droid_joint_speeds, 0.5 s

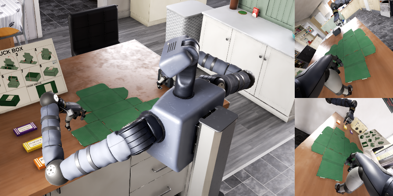R joints -17 73 21 110 109 -72 -54, 407 -376 1037, 4 8 -100, 43 90 9, 42, tips 15 5 123, 16 79 112, 6 44 74, -10 40 66, -21 40 60. L joints 45 38 -33 99 88 -87 -44, 505 148 1037, 1 -9 -100, -7 99 -10, 43, tips 15 -5 123, 16 -83 118, 6 -43 75, -10 -40 66, -21 -39 59. Torso joints 770. Base. Camera -585 974 2129, 52 -63 -57, -74 -67 6

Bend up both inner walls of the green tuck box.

[0.06, -0.05, -0.33, -0.09, -0.06, 0.19, -0.16, 0.76, 0.001, 0.020, -0.018, 0.002, -0.010, -0.001, 0.000, 0.000, 0.000, 0.000, 0.000, 0.000, 0.000, 0.000, 0.000, -0.16, -0.04, -0.06, -0.09, -0.11, 0.15, -0.16, 0.73, 0.002, -0.018, -0.021, 0.002, 0.011, -0.005, 0.000, 0.000, 0.000, 0.000, 0.000, 0.000, 0.000, 0.000, 0.000, -0.003, 0.000, 0.000, 0.000]
